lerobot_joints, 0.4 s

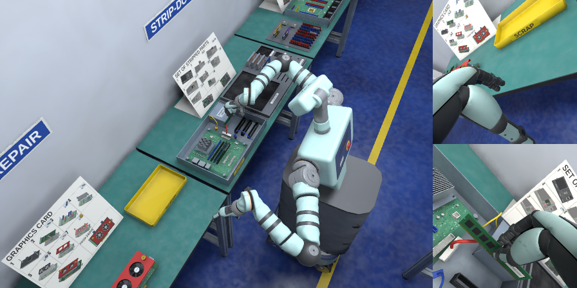R joints 112 46 -76 106 98 -103 119, 557 -24 137, 1 0 -100, 100 -3 1, 0, tips 13 34 104, 18 45 105, 4 45 105. L joints -43 68 72 138 100 -96 78, 319 489 113, 0 0 -100, -87 -50 0, 81, tips 13 10 103, 18 -89 104, 3 -90 105. Torso joints 143. Base. Camera -15 1029 1511, 32 -50 -80, -88 -47 -6
{"right_j1.pos": 112.0, "right_j2.pos": 46.4, "right_j3.pos": -76.0, "right_j4.pos": 105.6, "right_j5.pos": 98.1, "right_j6.pos": -103.3, "right_j7.pos": 119.4, "right_grip.pos": 0, "right_thumb_x.pos": 12.8, "right_thumb_y.pos": 33.7, "right_thumb_z.pos": 104.4, "right_index_x.pos": 17.8, "right_index_y.pos": 44.7, "right_index_z.pos": 104.8, "right_middle_x.pos": 4.0, "right_middle_y.pos": 45.0, "right_middle_z.pos": 104.9, "left_j1.pos": -43.5, "left_j2.pos": 68.1, "left_j3.pos": 72.2, "left_j4.pos": 137.8, "left_j5.pos": 100.1, "left_j6.pos": -96.0, "left_j7.pos": 77.8, "left_grip.pos": 100, "left_thumb_x.pos": 12.7, "left_thumb_y.pos": 10.3, "left_thumb_z.pos": 103.3, "left_index_x.pos": 17.8, "left_index_y.pos": -89.1, "left_index_z.pos": 104.3, "left_middle_x.pos": 3.4, "left_middle_y.pos": -89.5, "left_middle_z.pos": 105.2, "t1.pos": 142.7, "forward.pos": 0.0, "left.pos": 0.0, "turn_left.pos": 0.0}

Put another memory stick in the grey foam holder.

{"right_j1.pos": 105.3, "right_j2.pos": 64.8, "right_j3.pos": -73.1, "right_j4.pos": 116.5, "right_j5.pos": 96.6, "right_j6.pos": -98.6, "right_j7.pos": 110.1, "right_grip.pos": 0, "right_thumb_x.pos": 13.9, "right_thumb_y.pos": 47.6, "right_thumb_z.pos": 99.3, "right_index_x.pos": 17.0, "right_index_y.pos": 35.3, "right_index_z.pos": 100.7, "right_middle_x.pos": 3.8, "right_middle_y.pos": 39.4, "right_middle_z.pos": 102.3, "left_j1.pos": -43.5, "left_j2.pos": 68.1, "left_j3.pos": 72.2, "left_j4.pos": 137.8, "left_j5.pos": 100.0, "left_j6.pos": -96.0, "left_j7.pos": 77.7, "left_grip.pos": 100, "left_thumb_x.pos": 12.7, "left_thumb_y.pos": 10.3, "left_thumb_z.pos": 103.3, "left_index_x.pos": 17.8, "left_index_y.pos": -89.1, "left_index_z.pos": 104.3, "left_middle_x.pos": 3.4, "left_middle_y.pos": -89.5, "left_middle_z.pos": 105.2, "t1.pos": 142.7, "forward.pos": 0.1, "left.pos": -0.2, "turn_left.pos": 0.0}
